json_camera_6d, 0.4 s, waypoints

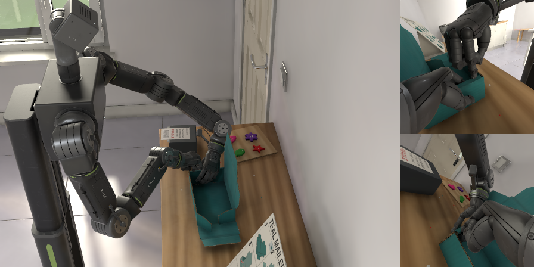R -24 134 2009, 22 67 71, 76 -57 30, 0, tips 17 37 67, 15 38 104, 5 36 62, -9 33 55, -19 33 50. L -5 167 2042, -48 76 44, -5 -53 85, 3, tips 12 -31 104, 17 -47 105, 2 -46 105, -11 -45 102, -24 -43 92. Base. Camera 1397, -2 -80 -60
{"right": {"position": [-0.024, 0.134, 2.009], "rotation": [-0.609, -0.472, 0.637, 0.761, -0.575, 0.302], "gripper": 0.000, "thumb": [0.017, 0.037, 0.067], "index": [0.015, 0.038, 0.104], "middle": [0.005, 0.036, 0.062], "ring": [-0.009, 0.033, 0.055], "little": [-0.019, 0.033, 0.050]}, "left": {"position": [-0.005, 0.167, 2.042], "rotation": [-0.878, -0.379, -0.292, -0.053, -0.529, 0.847], "gripper": 0.003, "thumb": [0.012, -0.031, 0.104], "index": [0.017, -0.047, 0.105], "middle": [0.002, -0.046, 0.105], "ring": [-0.011, -0.045, 0.102], "little": [-0.024, -0.043, 0.092]}, "base": [0.000, 0.000, 0.000]}

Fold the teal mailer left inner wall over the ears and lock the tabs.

{"right": {"position": [-0.021, 0.149, 2.017], "rotation": [-0.608, -0.468, 0.642, 0.766, -0.560, 0.317], "gripper": 0.000, "thumb": [0.017, 0.037, 0.067], "index": [0.014, 0.045, 0.106], "middle": [0.005, 0.036, 0.062], "ring": [-0.009, 0.034, 0.055], "little": [-0.019, 0.033, 0.051]}, "left": {"position": [-0.004, 0.172, 2.048], "rotation": [-0.875, -0.381, -0.300, -0.059, -0.531, 0.846], "gripper": 0.000, "thumb": [0.018, -0.065, 0.083], "index": [0.017, -0.026, 0.095], "middle": [0.004, -0.037, 0.101], "ring": [-0.010, -0.039, 0.099], "little": [-0.022, -0.041, 0.091]}, "base": [0.000, 0.000, 0.000]}
